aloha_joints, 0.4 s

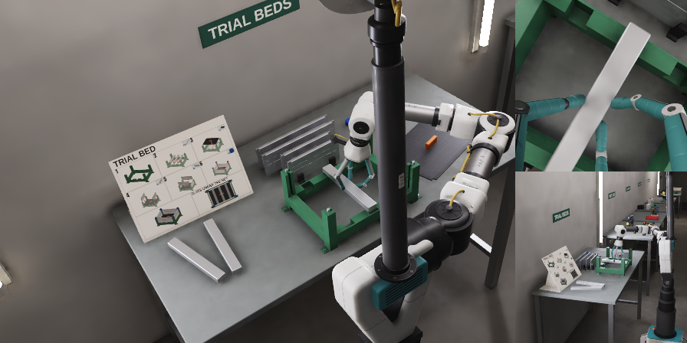R joints 94 68 -83 108 -93 85 -51, 523 -287 89, 19 5 -98, 1 -100 -5, 36, tips 0 -30 199, 18 11 198, -18 11 199. Torso joints 306. Base. Camera -566 518 1368, 69 -31 -66, -51 -85 -14
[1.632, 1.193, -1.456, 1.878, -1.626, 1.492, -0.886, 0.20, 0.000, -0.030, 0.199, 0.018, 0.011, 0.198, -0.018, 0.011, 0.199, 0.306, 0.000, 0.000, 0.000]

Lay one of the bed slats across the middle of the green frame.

[1.616, 1.228, -1.454, 1.924, -1.671, 1.438, -0.875, 0.12, 0.000, -0.015, 0.196, 0.014, 0.000, 0.196, -0.016, 0.002, 0.197, 0.306, 0.000, 0.000, 0.000]
